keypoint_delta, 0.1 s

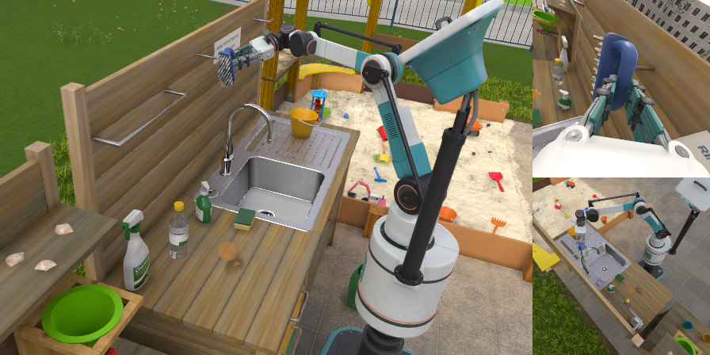R -66 602 1784, -81 31 -50, -57 -25 78, 24. Camera 1945, 5 53 85, 100 -9 0

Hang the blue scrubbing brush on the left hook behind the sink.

R481501506485494519512505482
